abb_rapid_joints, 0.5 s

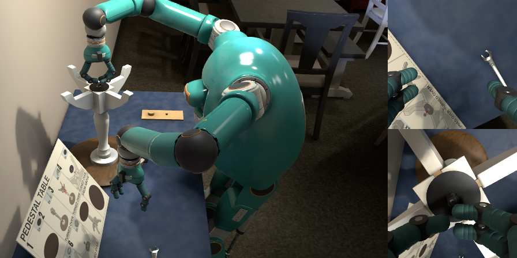R joints 111 47 -76 88 104 -94 -137, 498 -77 369, 0 -1 -100, -93 -38 0, 2, tips 0 -11 129, 12 8 130, -12 8 130. L joints 86 87 -91 127 83 -66 23, 362 302 173, 1 0 -100, -80 60 0, 82, tips 0 50 145, 12 -49 147, -12 -49 147. Torso joints 461. Base. Camera 278 1201 1059, -8 -82 -56, -100 5 7
T_ROB_R: MoveAbsJ [111.2,47.3,-75.6,87.7,103.7,-94.0,-137.2], vmax, fine, tool0;
T_ROB_R: g_MoveTo 2.0;
T_ROB_R: Set_thumb [0.0,-11.3,128.7];
T_ROB_R: Set_index [11.5,8.0,129.9];
T_ROB_R: Set_middle [-11.5,7.7,130.1];
T_ROB_L: MoveAbsJ [86.4,87.2,-91.0,127.0,83.3,-65.5,23.4], vmax, fine, tool0;
T_ROB_L: g_MoveTo 81.9;
T_ROB_L: Set_thumb [0.0,50.2,145.2];
T_ROB_L: Set_index [11.5,-48.8,146.6];
T_ROB_L: Set_middle [-11.5,-48.9,146.8];
Set_torso [461.4];
Set_base [0.0,0.0,0.0];

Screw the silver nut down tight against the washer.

T_ROB_R: MoveAbsJ [109.5,49.5,-75.3,88.7,102.3,-93.3,-141.0], vmax, fine, tool0;
T_ROB_R: g_MoveTo 18.0;
T_ROB_R: Set_thumb [0.0,-18.1,129.8];
T_ROB_R: Set_index [11.5,16.5,130.6];
T_ROB_R: Set_middle [-11.5,16.6,130.9];
T_ROB_L: Set_thumb [0.0,49.9,145.2];
T_ROB_L: Set_index [11.5,-49.3,146.6];
T_ROB_L: Set_middle [-11.5,-49.0,146.8];
Set_base [0.2,-0.1,0.0];
